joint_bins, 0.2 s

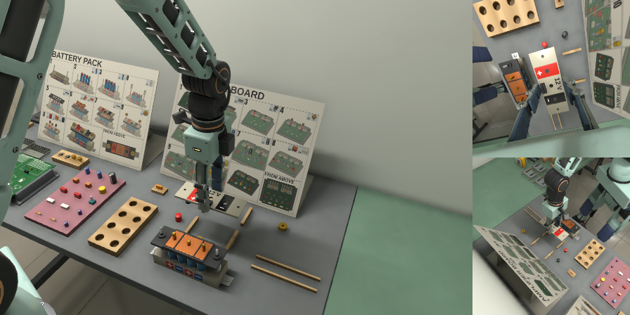R joints -9 29 4 112 -3 39 -95, 474 98 135, 0 0 -100, 94 34 1, 53. Torso joints 394. Base. Camera 81 -350 675, 58 55 -59, 70 -72 2

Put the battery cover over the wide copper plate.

131 117 129 150 128 117 127 82 128 128 128 128
